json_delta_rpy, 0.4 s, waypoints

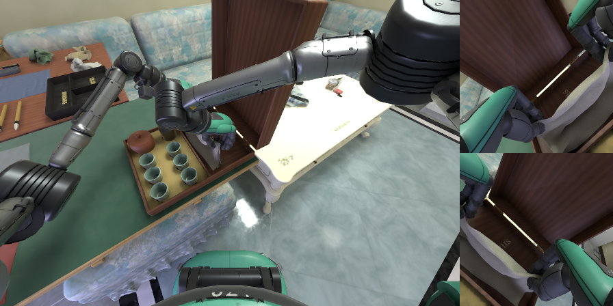R 475 37 854, 0 1 -100, 69 -73 0, 0, tips 15 30 124, 21 45 124, 5 46 125, -13 47 122, -27 49 109. L 623 139 850, 7 -11 -99, -39 91 -13, 0, tips 14 -34 125, 20 -49 125, 4 -48 126, -12 -47 122, -28 -88 109. Base. Head 0 42. Camera 170 0 1215, 59 0 -81, 0 -100 0

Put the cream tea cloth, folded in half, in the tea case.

{"right": {"position": {"x": 12.2, "y": -19.9, "z": -20.4}, "thumb": {"thumb_x": 1.2, "thumb_y": 12.2, "thumb_z": -3.4}, "index": {"index_x": -1.1, "index_y": -5.2, "index_z": -1.8}, "middle": {"middle_x": 0.2, "middle_y": -2.9, "middle_z": -1.2}, "ring": {"ring_x": 0.0, "ring_y": 0.2, "ring_z": 0.1}, "little": {"little_x": -0.6, "little_y": 0.4, "little_z": -0.2}}, "left": {"position": {"x": 12.6, "y": -19.1, "z": -20.8}, "rotation": {"roll": -3.8, "pitch": -2.7, "yaw": 0.1}, "thumb": {"thumb_x": 2.1, "thumb_y": -18.4, "thumb_z": -5.9}, "index": {"index_x": -0.7, "index_y": 8.3, "index_z": -3.6}, "middle": {"middle_x": 0.3, "middle_y": 5.4, "middle_z": -2.5}, "ring": {"ring_x": 0.0, "ring_y": -0.9, "ring_z": 0.0}, "little": {"little_x": 0.1, "little_y": -0.9, "little_z": 0.0}}, "head": {"pan": 0.1, "tilt": 0.0}}
